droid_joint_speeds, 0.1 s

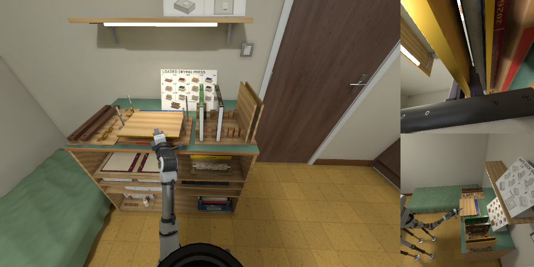R joints -61 17 47 120 14 -45 -113, 821 223 103, 91 42 0, 1 -1 -100, 10. Torso joints 608. Base. Head 0 39. Camera 256 0 551, 78 0 -63, 0 -100 0

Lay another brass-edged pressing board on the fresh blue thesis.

[0.00, 0.00, 0.00, 0.00, 0.00, 0.00, 0.00, 1.00, 0.000, 0.000, 0.000, 0.00, 0.00, 0.00]
